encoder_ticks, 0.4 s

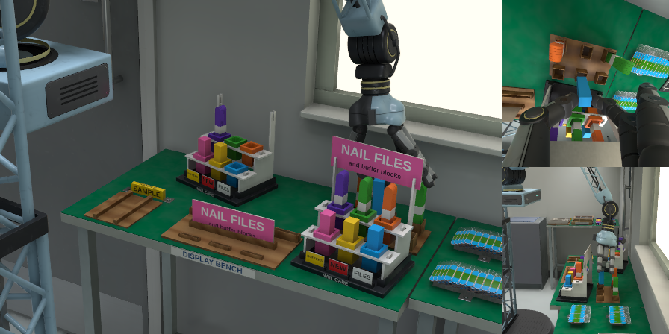R joints 35 60 8 90 -37 36 76, 653 -415 928, -13 -21 -97, 25 -95 17, 19, tips 0 -23 176, 30 101 174, 0 19 178, -30 103 173. Torso joints 717. Camera -756 -957 1605, 78 48 -41, 53 -85 2
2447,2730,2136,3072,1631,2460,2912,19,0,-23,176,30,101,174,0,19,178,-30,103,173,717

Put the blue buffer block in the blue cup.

2449,2670,2170,3135,1571,2440,2795,4,0,-16,174,30,108,170,0,8,174,-30,99,175,716
